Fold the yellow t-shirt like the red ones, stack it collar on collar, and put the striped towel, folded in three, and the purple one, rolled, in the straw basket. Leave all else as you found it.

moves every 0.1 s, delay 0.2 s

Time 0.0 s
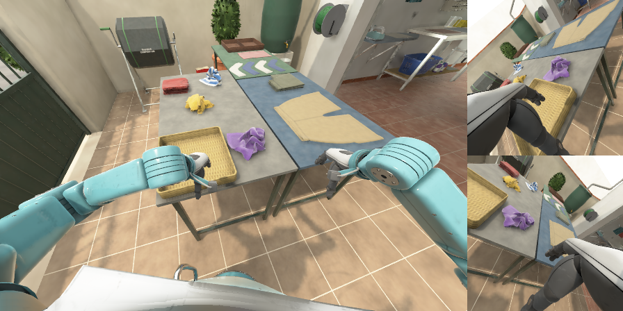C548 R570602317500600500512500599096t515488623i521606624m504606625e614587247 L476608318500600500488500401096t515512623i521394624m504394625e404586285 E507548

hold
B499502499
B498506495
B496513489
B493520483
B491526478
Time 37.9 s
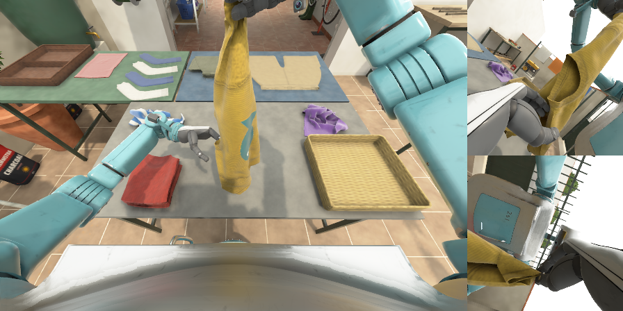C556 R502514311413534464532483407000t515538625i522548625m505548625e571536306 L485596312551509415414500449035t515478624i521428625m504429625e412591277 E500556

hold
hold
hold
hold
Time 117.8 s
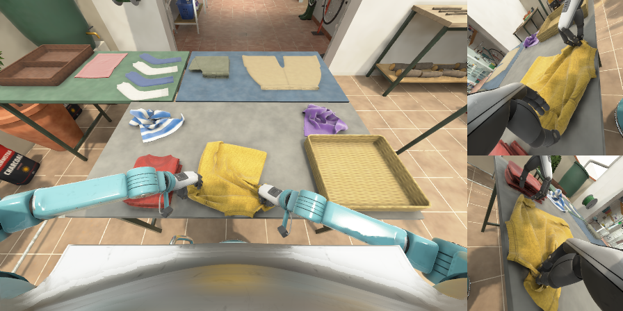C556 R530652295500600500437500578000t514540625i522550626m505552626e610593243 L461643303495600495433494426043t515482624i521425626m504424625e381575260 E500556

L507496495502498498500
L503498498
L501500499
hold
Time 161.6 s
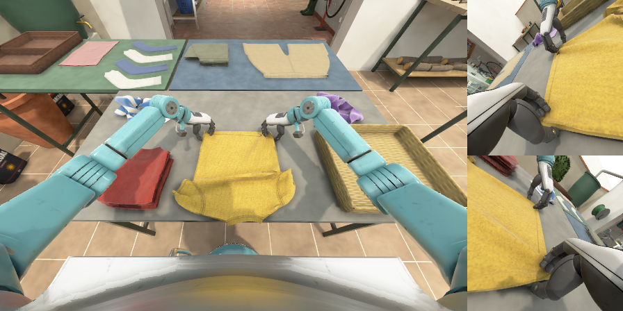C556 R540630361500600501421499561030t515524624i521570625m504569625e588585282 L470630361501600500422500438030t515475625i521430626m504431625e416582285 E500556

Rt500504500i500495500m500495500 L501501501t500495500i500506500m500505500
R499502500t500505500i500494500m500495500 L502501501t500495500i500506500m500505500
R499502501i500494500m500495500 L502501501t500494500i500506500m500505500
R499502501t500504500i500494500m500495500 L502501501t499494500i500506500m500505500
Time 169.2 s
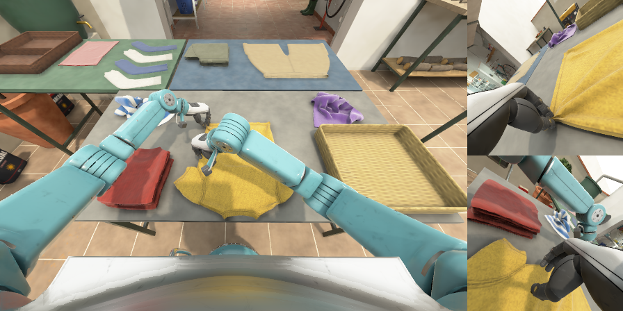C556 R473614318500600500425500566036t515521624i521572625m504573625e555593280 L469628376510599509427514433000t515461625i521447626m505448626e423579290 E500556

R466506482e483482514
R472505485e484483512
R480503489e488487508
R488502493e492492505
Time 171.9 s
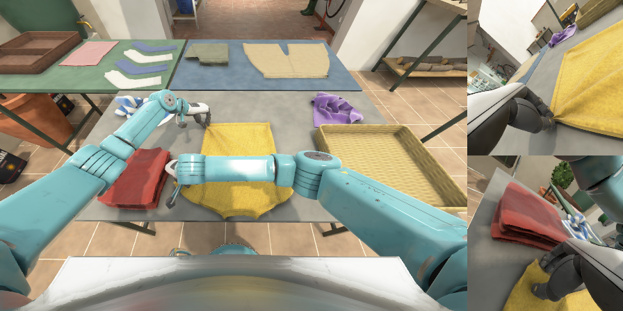C556 R454630307500600500425500566031t515523624i521569625m504569625e546581289 L469628376510599509427514433000t515461625i521447626m505448626e423579290 E500556

R502502499t501504500i500495500m500495500
R502502499t501504500i500495500m500495500
R502502499t500504500i500495500m500495500
R502502499t500505500i500494500m500494500
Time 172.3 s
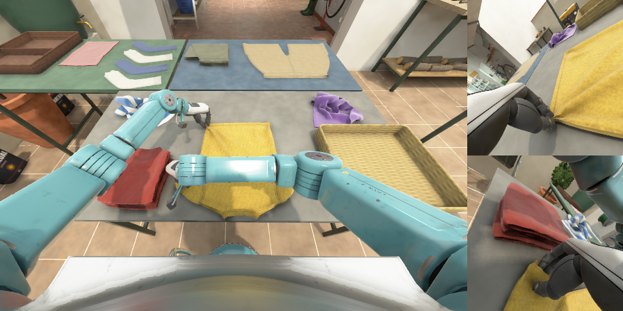C556 R455630306500600500425500566022t515526624i521564625m504564625e547581289 L469628376510599509427514433000t515461625i521447626m505448626e423579290 E500556

R502502498t500505500i500494500m500494500
R502502499t500505500i500494500m500494500
R502502499t501505500i500494500m500494500
R502502499t501506500i500494500m500494500
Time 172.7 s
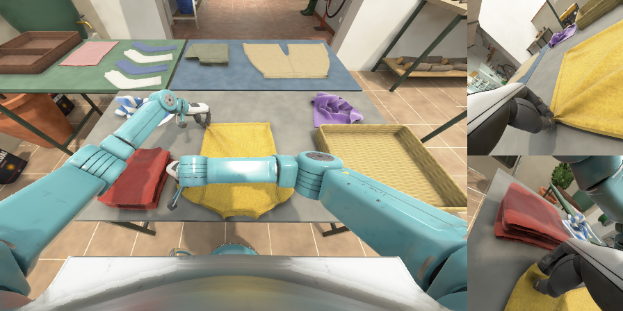C556 R456630306500600500425500566012t514530624i521557626m504557626e548582289 L469628376510599509427514433000t515461625i521447626m505448626e423579290 E500556

Rt501506500i500493499m500494500
Rt500507499i500494498m500494499
R501502500t501509498i499493498m500496498
Rt503524491i498484493m501491495
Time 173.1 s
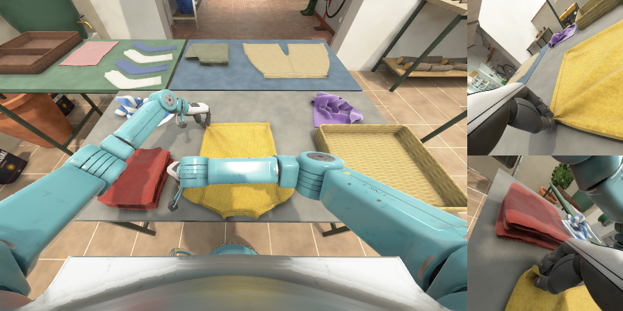C556 R456630305500600500425500566003t515534625i521552626m504551626e548582289 L469628376510599509427514433000t515461625i521447626m505448626e423579290 E500556

Rt505537482i497476488m501487492
Rt506541479i497472485m502485491
hold
hold
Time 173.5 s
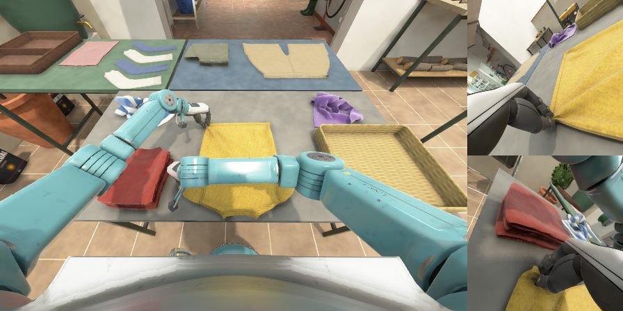C556 R456630305500600500425500566000t515535625i521550626m505550626e548582289 L469628376510599509427514433000t515461625i521447626m505448626e423579290 E500556

hold
R503497500500499500500 L501498501
R506492500 L503495501
R509484500500498500500 L505492500501499500500
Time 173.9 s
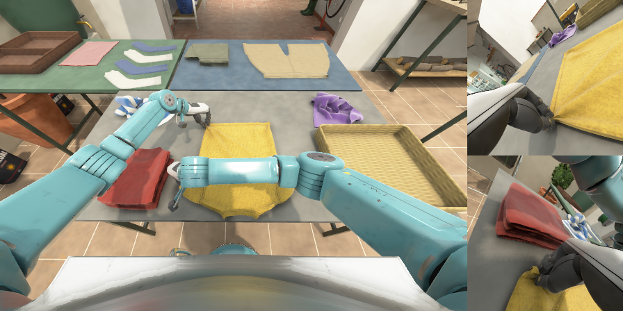C556 R456630305500600500425500566000t515536625i521550626m503549626e548582289 L469628376510599509427514433000t515461625i521447626m505448626e423579290 E500556

R511480500500498500500 L506490499
R514479500500498500500 L507489500500499500500
R516480501500497500500 L509490501500499500500
R518481501500497500500 L510491500500499500500
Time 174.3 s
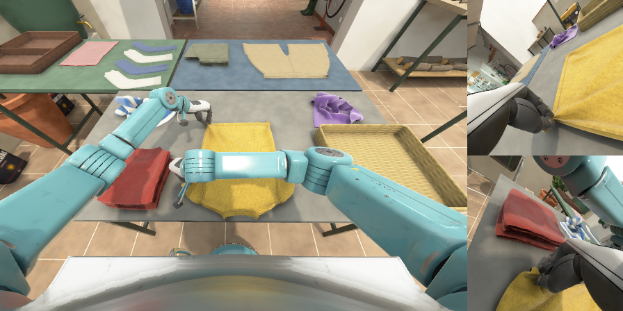C556 R460623305500600501423500564000t515536625i521550626m503549626e552580291 L471624376510599510428514432000t515461625i521447626m505448626e422579290 E500556

R519482500500498500500 L510491500500499500500
R520485500500498499500 L511492500500499500500
R520487501499498499500e520490506 L511494501500499500500
R517490501499498500500 L510495501500499500500
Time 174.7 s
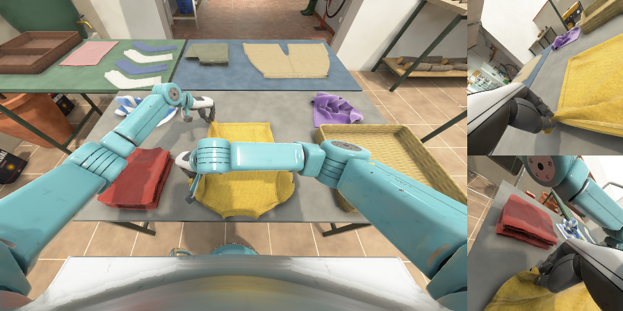C556 R468615305500600501421499561000t515536625i521550626m503549626e560577294 L475620377510599510429514431000t515461625i521447626m505448626e423578291 E500556

R513493500500498500500 L507496500
R507496499 L503498500
hold
hold
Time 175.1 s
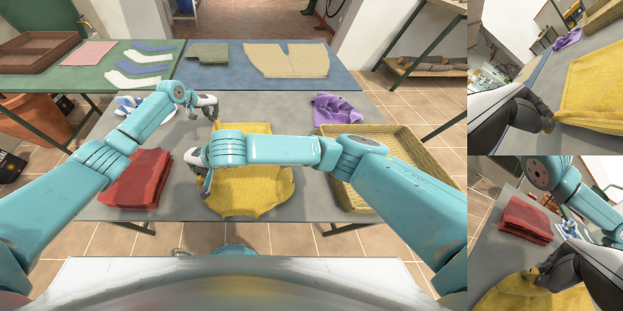C556 R475611305500600501419500559000t515536625i521550626m503549626e567574295 L478618377510599510430514430000t515461625i521447626m505448626e425577292 E500556

hold
hold
R502498500 L502499499501498500500
R505495500 L503498499502496502500
R510492500500499500500 L505496499504493504500
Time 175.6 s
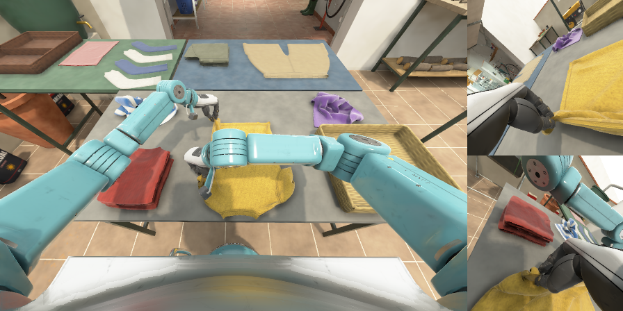C556 R475611305500600500419500559000t515536625i521550626m503549626e567574295 L478618377510599510430514430000t515461625i521447626m505448626e425577292 E500556

R513489500 L508494500506491505500
R516487501500499500500 L510493499507490505500
R517487500500498500500 L510493499507489505500
R518492500500497501500 L510497499507490505500
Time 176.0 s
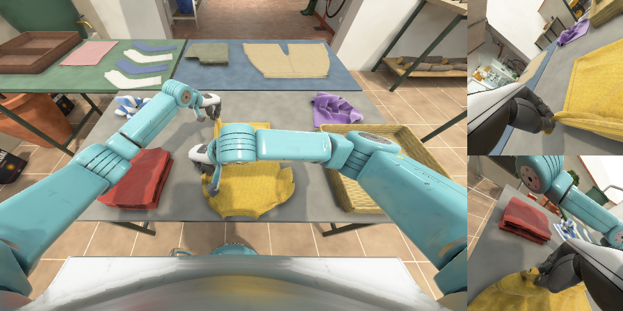C556 R479607305500600500419500558000t515536625i521550625m503549626e571572296 L481616377503598517437515424000t515461625i521447626m505448626e425579291 E500556

R519498500501497501500 L511500500506491505500
R520504500501497502500 L512502500506491505500
R520507500501497502500 L512504500506492505500
R521509500501497503500 L512506500505492505500
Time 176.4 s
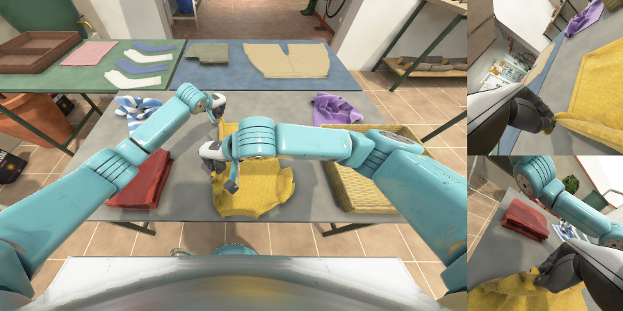C556 R487605305499600502416498555000t515536625i521550625m503549626e579570295 L485615377493596526447519417000t515461625i521447626m505448626e428582289 E500556

R521509500502497503500 L512506500505492504500
R520510499502497503500 L512506500506492504500
R519511499502497502500 L511506500505493504500
R517513500501497503500 L510508500504494504500
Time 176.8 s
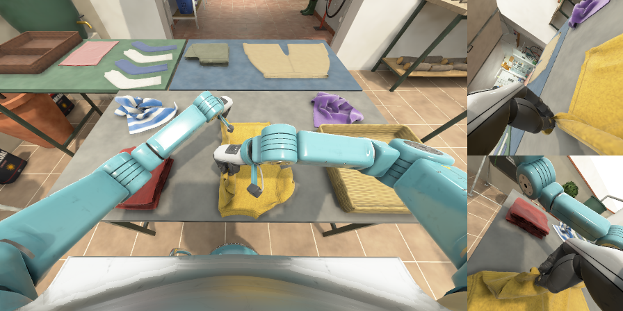C556 R496608306494600504414493551000t515536625i521550625m503549626e591572289 L490617377483593532456522413000t515461625i521447626m505448626e435584289 E500556

R516515500501497503500e522500485 L509509500503494504500
R515517500502497503500e520500485 L508510500503495504500
R514518500502497503500 L508509500503495504500
R514518500502498504500 L509510500503495504500e515496501
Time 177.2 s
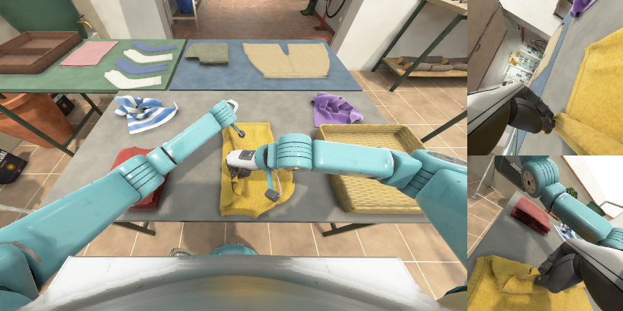C556 R503614305490599506412488547000t515536625i521550625m503549626e600573283 L493620377474590535463525410000t515461625i521447626m505448626e443586288 E500556

R514518500502498504500 L509509500503495504500e515494503
R513517500501497503500 L508509500502495503500e515494503
R512516500501497503500 L508509499502496503500e515494502
R509512500501498502500 L506506500502497503500e511494502
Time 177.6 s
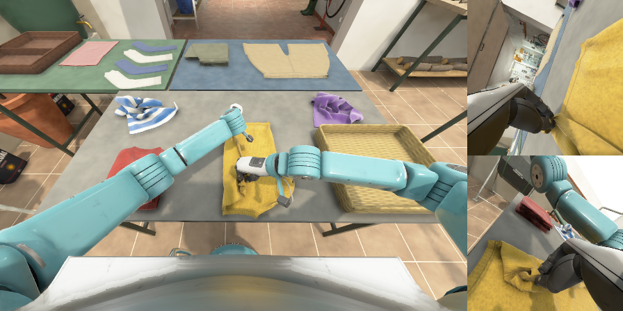C556 R508622306484598508412482543000t515536625i521550625m503549626e608573276 L497624377467587537468526409000t515461625i521447626m505448626e450584288 E500556

R506508499501499501500 L503503500501498502500e507495502
R503504500 L501502500
hold
hold
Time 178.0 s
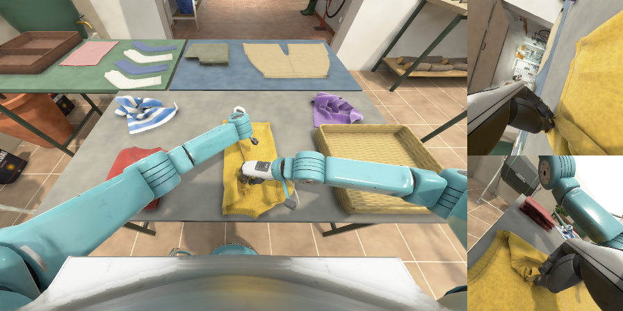C556 R512626306482598509411480541000t515536625i521550625m503549626e611573273 L499626377462585537471527408000t515461625i521447626m505448625e454582289 E500556

hold
R497498500 L498499501
R493496500 L497498501e494498503
R488493500499500498500 L494496500500500499500e489497505
R485490500499500497500 L492495500499501499500e486497504
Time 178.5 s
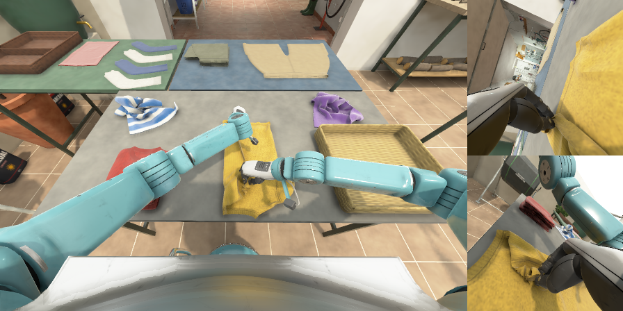C556 R511626306482598509411480541000t515536625i521550626m503549626e611573273 L498626377462585537471527408000t515461625i521447626m505448625e454582289 E500556

R483488500499500497500 L491495500e486499503
R483488499499500497500 L491495500499501500500e488500502
R483488499498500497500 L491494500499501500500
R482487500499500498500 L491494500499501499500
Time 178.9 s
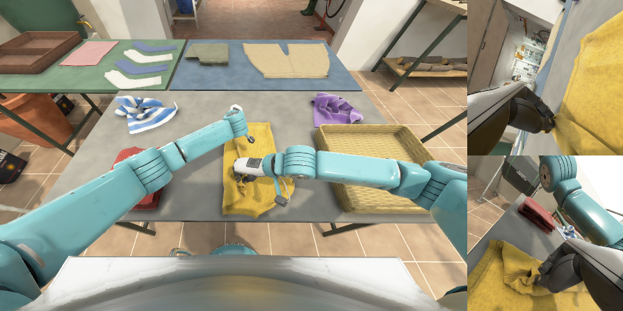C556 R505622306486599507410484541000t515536625i521550626m503549626e606574277 L495624377464586537470526408000t515461625i521447626m505448625e449581291 E500556

R482488500499500497500 L491494500499501499500
R482489500499500497500 L491494500498501499500
R482490500499500498500 L491495500498501500500
R482491500499500498500 L490496500499502500500
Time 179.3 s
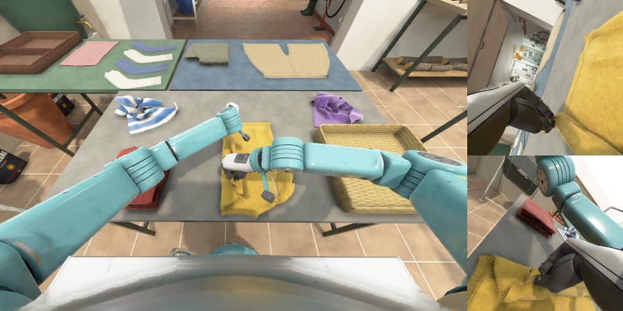C556 R498617305490599505410489541000t515536625i521550626m503549626e598574284 L491622377465587536469525408000t515461625i521447626m505448625e444581291 E500556

R481494500 L489498501499502500500
R480497500 L487500501498502500500
R481499500 L488501500498501501500
R485501500500500501500 L489501500499501501500
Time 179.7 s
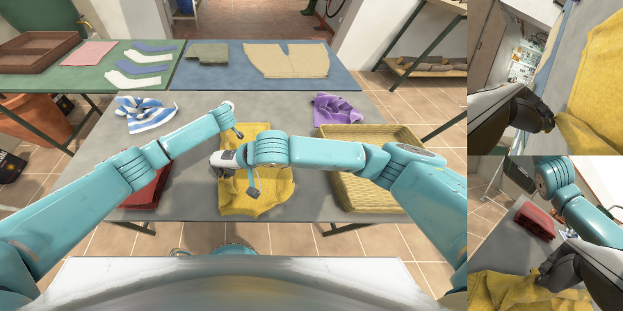C556 R490614305492600504409491541000t515536625i521550626m503549626e590574289 L487620377466587535466523409000t515461625i521447626m505448625e439581291 E500556

R494504500501500503500 L496502500500501502500
R504507499502499505500 L501504500501500503500
R513510499503499506500 L506505500502498504500
R517512499503499507500 L508505499502498504500
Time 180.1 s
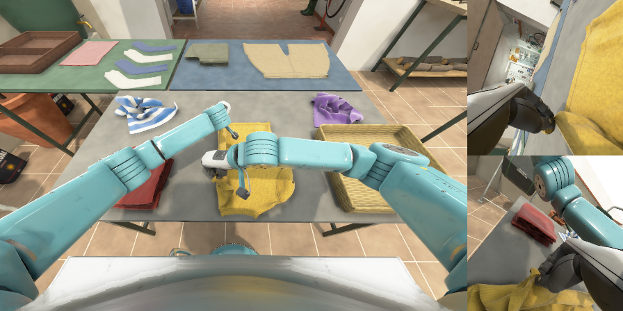C556 R485614305490599505410489541000t515536625i521550626m503549626e585576290 L484621377465587534464521409000t515461625i521447626m505448625e436581291 E500556

R518512499503498507500 L510505499502498503500
R518512500503498507500 L509506500502498503500
R518512500503499507500 L509506500502498504500
R519512499503499507500 L509505500503498504500
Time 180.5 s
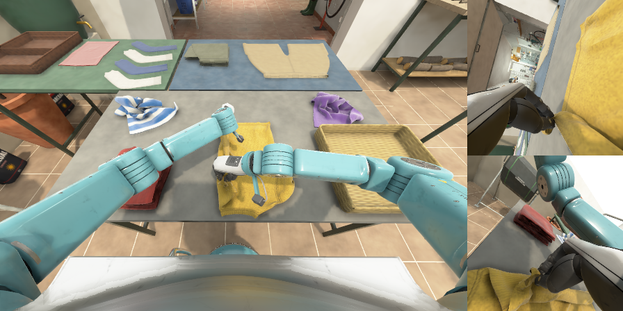C556 R492619305480598509410478538000t515536625i521550626m503549626e594578283 L487623377459584536466522409000t515461625i521447626m505448625e441582291 E500556

R518512499503499507500 L509505500503498504500e515496502
R517512500503498507500 L509505500502498504500e514494503
R513509500502499505500 L507503500502499503500e511494502
R509506500501499504500 L504502500e507496501
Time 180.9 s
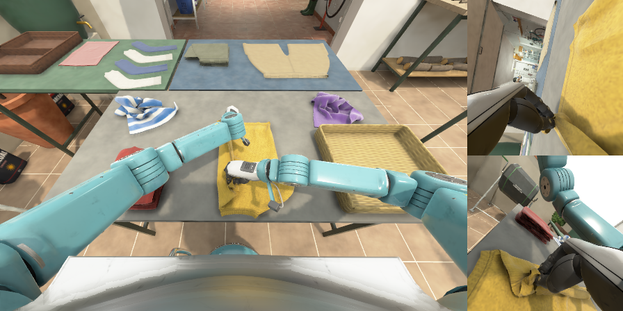C556 R499624305470594513413467536000t515536625i521550626m503549626e604579275 L490625377453580537467524408000t515461625i521447626m505448625e447581291 E500556

R504503500 L502501500e503497502
L500501500500499500500
hold
R500500500
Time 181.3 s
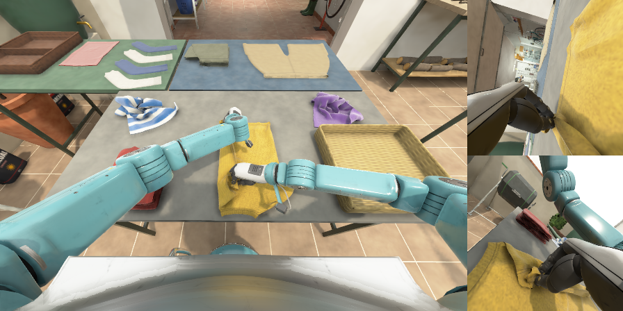C556 R502626306465593514414462534000t515536625i521550626m503549626e608578271 L492626377451579538468524409000t515461625i521447626m505448625e451579292 E500556

hold
Rt505535482i497477487m502489493 Lt505464481i498523488m500510494
Rt502516493i499495496m501503498 Lt502485492i499506496m499497498
Rt500492499i500516500m500519499 Lt501511499i500485500m499487500
Rt500482500i500522500m498522499 Lt501521500i500479500m499482500
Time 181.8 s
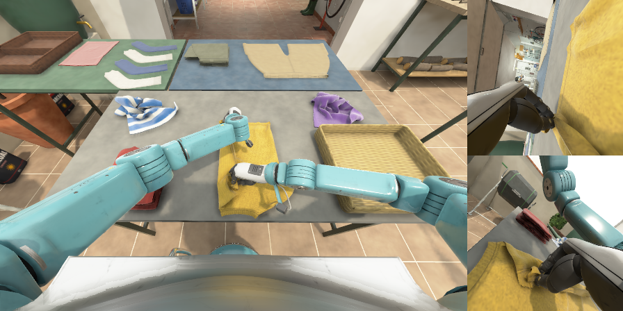C556 R502626305465593514414462534000t515536624i521551626m505550626e608578271 L492626377451579538468524408000t515461625i521447626m505448625e451579292 E500556

Rt500478501i500523499m499521499 Lt501525500i500477499m499481500
Rt500485501i500514500m500512500 Lt500516500i500487499m500487500
Rt500495500i500505499m500504500 Lt500505500i500496500
Ri500500501
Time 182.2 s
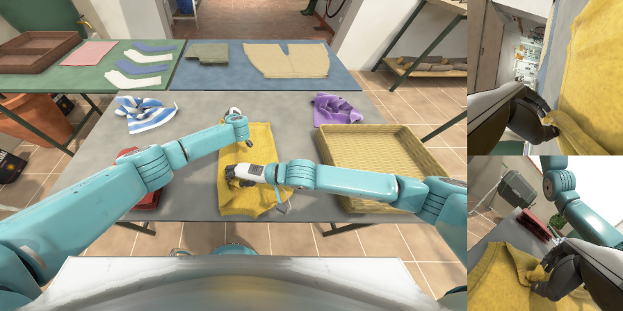C556 R502626305465593514414462534037t515521624i521573625m504573625e608578271 L492626377451579538468524408037t515479624i521427625m504429625e451579292 E500556

Rt500501500i500499500
Li500501500m500501500
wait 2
R501496500500501499500 L501496500499501499500
R502492500499501497500 L502491500499502498500
R504485500498502495500 L502484500498503497500e489493506
